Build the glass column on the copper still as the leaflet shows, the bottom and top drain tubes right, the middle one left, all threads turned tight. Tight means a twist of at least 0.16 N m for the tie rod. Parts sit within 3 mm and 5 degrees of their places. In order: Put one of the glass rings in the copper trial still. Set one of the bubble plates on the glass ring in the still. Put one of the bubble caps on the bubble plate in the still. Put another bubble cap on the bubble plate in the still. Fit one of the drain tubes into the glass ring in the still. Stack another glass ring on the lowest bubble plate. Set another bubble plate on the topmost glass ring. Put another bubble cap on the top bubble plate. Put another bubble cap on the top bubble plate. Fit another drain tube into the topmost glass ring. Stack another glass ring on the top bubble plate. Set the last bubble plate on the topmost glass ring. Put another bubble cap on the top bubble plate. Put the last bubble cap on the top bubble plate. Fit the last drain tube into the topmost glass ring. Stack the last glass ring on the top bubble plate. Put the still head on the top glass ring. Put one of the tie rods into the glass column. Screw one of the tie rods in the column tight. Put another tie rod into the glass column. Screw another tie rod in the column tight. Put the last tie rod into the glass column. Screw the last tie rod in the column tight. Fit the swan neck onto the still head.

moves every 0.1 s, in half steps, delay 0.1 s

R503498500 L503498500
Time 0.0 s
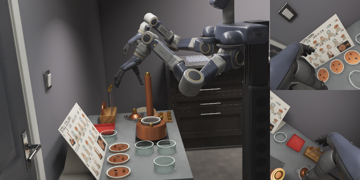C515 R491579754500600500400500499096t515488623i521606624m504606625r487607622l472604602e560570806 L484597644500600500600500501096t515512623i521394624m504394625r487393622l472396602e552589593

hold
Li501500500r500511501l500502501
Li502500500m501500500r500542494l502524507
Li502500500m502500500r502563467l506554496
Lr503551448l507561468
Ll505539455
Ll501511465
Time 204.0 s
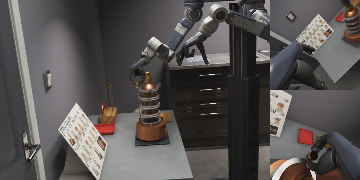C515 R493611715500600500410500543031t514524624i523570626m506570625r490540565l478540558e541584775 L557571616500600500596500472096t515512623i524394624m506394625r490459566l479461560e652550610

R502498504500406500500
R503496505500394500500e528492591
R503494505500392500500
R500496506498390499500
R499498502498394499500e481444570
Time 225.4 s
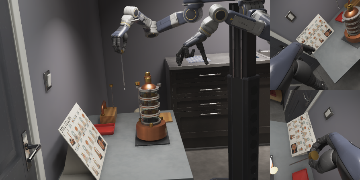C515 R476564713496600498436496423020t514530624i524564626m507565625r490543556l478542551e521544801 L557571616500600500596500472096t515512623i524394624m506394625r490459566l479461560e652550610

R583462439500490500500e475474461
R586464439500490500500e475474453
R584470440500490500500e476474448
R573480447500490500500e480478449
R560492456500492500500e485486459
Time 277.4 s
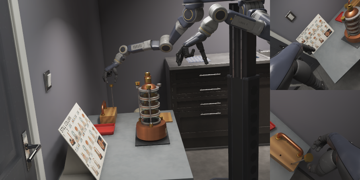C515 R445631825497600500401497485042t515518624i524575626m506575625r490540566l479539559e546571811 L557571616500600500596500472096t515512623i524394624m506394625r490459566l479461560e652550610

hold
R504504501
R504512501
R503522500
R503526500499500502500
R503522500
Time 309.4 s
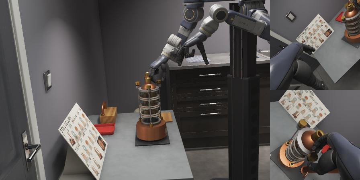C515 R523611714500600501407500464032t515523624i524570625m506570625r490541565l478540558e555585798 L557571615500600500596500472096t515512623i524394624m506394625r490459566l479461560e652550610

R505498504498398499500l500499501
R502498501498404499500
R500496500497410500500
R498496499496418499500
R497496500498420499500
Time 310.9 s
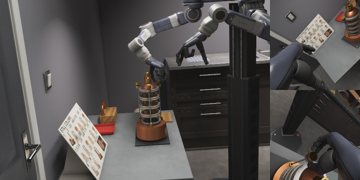C515 R523611714500600500600500502032t515523624i524570625m506570625r490540566l479539560e514544782 L557571616500600500596500472096t515512623i524394624m506394625r490459566l479461560e652550610

R502500501502392501500t500505500i500495500m500495500e491478414
R502502501500392503500m500495500e495472422
R502502501500422500500t500505500i500495500m500495500
R500502503500466500500t499500500i500499500m500499500
Rt501513496i499493498m500494497r500500499l500500499
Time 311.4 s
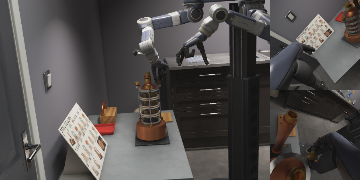C515 R523611714500600500556500583024t516527625i524566626m506566625r490540566l479539560e511537761 L557572615500600500596500472096t515512623i524394624m506394625r490459566l479461560e652550610

R500502503t502526491i498487496m499488495r500500497l501500497
R500502503500530500500t504534486i498484494m499484493
R500500503500576500500r500500497l501501497e502520541
R502500504500602500500t504533486i497483494m500484493r500500497l501500497
R502500504500608500500l500500498e508524577
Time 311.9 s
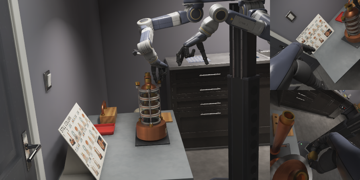C515 R523611714500600500574500567019t515530624i525564625m506564625r490540563l479539557e512539765 L557571615500600500596500472096t515512623i524394624m506394625r490459566l479461560e652550610

R502500504500608500500t504532486r500500497l500500498
R502500504499606502500t504531487i497484495r500500497l500500498e524522599
R502500504499606502500t504530488i498485495m499485494l500501498
R503502505498608499500t504528489r499501498l500501498e542516603
R503502505497608500500t504527490i498486496m499486495
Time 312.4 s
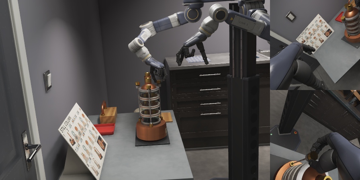C515 R523611714500600501595501470020t515530624i524564625m507565625r491540558l479540553e517545790 L557571616500600500596500472096t515512623i524394624m506394625r490459566l479461560e652550610

R503502505499608502500t504526491i497488496m499487495l500501499
R502502504500600500500t504524491r500501499e546496573
R502502504500588500500t504523492i497489496m499488495l500501499
R505502504502582501500t504521493r500501499e532496540
R505502504502580501500t504523492i498488496r500502499e550546531
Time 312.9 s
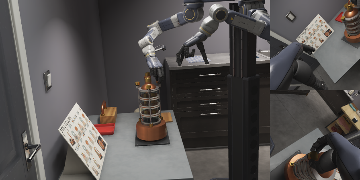C515 R523611715500600500528500404020t515530624i524564625m506565625r490541557l478541551e529545813 L557571616500600500596500472096t515512623i524394624m506394625r490459566l479461560e652550610

R505502504500578500500t504525491i498486496m499487495e564582520
R505502504499580502500t504527489i498485495m499486494
R506502502502586501500t504528489
R504502501502592501500
R503502500502600501500t504528489i498484494m501485494
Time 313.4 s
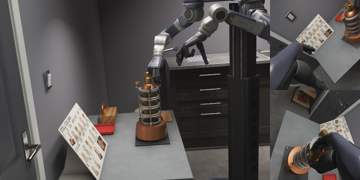C515 R523611715501600500452500412019t515530624i524565625m505565625r490543556l478542551e545565816 L557571616500600500596500472096t515512623i524394624m506394625r490459566l479461560e652550610

R502500501502606501500
R500500500502602501500t504528489m500486494
R501500498502594501500t504528489i497486495
R502500501503570500500t502515496i498493498m500493498e527546405
R503500503503534500500t501500500i500501500m501500500
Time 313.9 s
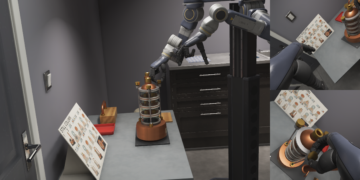C515 R523611714500600499402500480019t515529624i525563625m506564625r490543556l478542551e560591790 L557571616500600500596500472096t515512623i524394624m506394625r490459566l479461560e652550610

Rt501499500i501502500m501502500
Rt501498500i500503500m500503500
Rt501497500i500504500m500503500
Rt500496500i500504500m500504500r500499502l500499501
Ri500503500r500497503l501497503
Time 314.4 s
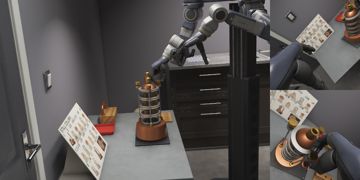C515 R524611714500600500400500503026t515527624i525567625m506568625r490543556l478542551e562593784 L557571616500600500596500472096t515512623i524394624m506394625r490459566l479461560e652550610

Ri499501500m500501500r500498506l501498505
Rr500499504
Ri499500500l500500502
Rr500500502l500500502
hold
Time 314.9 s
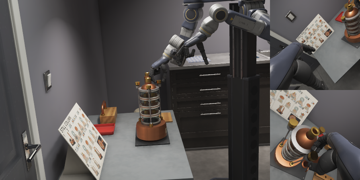C515 R524611714500600500400500503032t515523624i523570625m506570625r490540562l479539557e562593784 L557571616500600500596500472096t515512623i524394624m506394625r490459566l479461560e652550610

Rr500500502
R499498502499476502500r500500502l500500502e480484530
R499496502500436500500r500500502e460458582
R500498506500410500500r500500502
R504498508500398500500l501500501
R505498507500394500500
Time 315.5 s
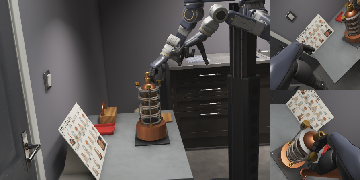C515 R523611714500600501412500453032t515523624i523570625m506570625r490540565l478539559e555585799 L557571615500600500596500472096t515512623i524394624m506394625r490459566l479461560e652550610

R503498503498398499500
R502498501498404499500
R500496500498412499500
R498496499498418499500
R497496500498420499500e450442484
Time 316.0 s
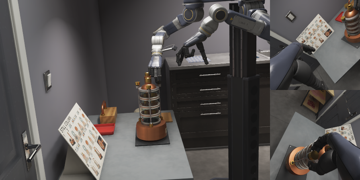C515 R524611715500600502484502401032t515523624i523570625m506570625r490540566l479539559e539556817 L557571616500600500596500472096t515512623i524394624m506394625r490459566l479461560e652550610

R498496499497418500500
R501496498496416499500
R501498498498410499500
R501498498500400500500e448498422
R501498498500392500500
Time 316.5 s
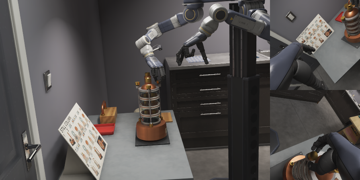C515 R523611715499600500554501416032t515523624i523570625m506570625r490540566l479539559e527549808 L557571616500600500596500472096t515512623i524394624m506394625r490459566l479461560e652550610

R501500498500392500500e446482400
R503500500500392500500
R502498501500392500500e461470394
R502498501502392501500e469462393
R502500501502392501500t500501500m500498500e480466400
